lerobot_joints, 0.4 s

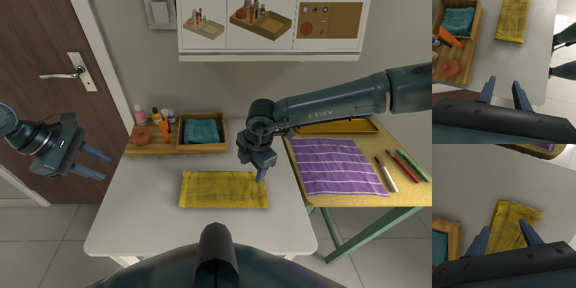R joints 99 25 -121 99 -92 62 -45, 462 -104 72, 10 -3 -99, -87 -49 -7, 64. L joints 66 81 -74 116 102 -61 -63, 406 281 153, 18 -46 -87, -98 0 -20, 36. Torso joints 409. Base. Head 0 46. Camera 110 0 538, 70 0 -72, 0 -100 0
{"right_j1.pos": 98.9, "right_j2.pos": 24.7, "right_j3.pos": -120.9, "right_j4.pos": 99.3, "right_j5.pos": -92.4, "right_j6.pos": 62.1, "right_j7.pos": -45.2, "right_grip.pos": 58, "left_j1.pos": 66.3, "left_j2.pos": 81.1, "left_j3.pos": -73.8, "left_j4.pos": 116.5, "left_j5.pos": 101.7, "left_j6.pos": -61.4, "left_j7.pos": -63.0, "left_grip.pos": 33, "t1.pos": 408.7, "forward.pos": 0.0, "left.pos": 0.0, "turn_left.pos": 0.0, "pan.pos": 0.0, "tilt.pos": 45.7}

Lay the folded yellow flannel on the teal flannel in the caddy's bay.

{"right_j1.pos": 101.8, "right_j2.pos": 18.6, "right_j3.pos": -125.3, "right_j4.pos": 105.1, "right_j5.pos": -105.3, "right_j6.pos": 62.1, "right_j7.pos": -41.1, "right_grip.pos": 58, "left_j1.pos": 65.4, "left_j2.pos": 87.3, "left_j3.pos": -73.1, "left_j4.pos": 117.9, "left_j5.pos": 105.6, "left_j6.pos": -58.6, "left_j7.pos": -69.7, "left_grip.pos": 33, "t1.pos": 409.5, "forward.pos": -0.1, "left.pos": 0.0, "turn_left.pos": 0.0, "pan.pos": 0.0, "tilt.pos": 45.7}
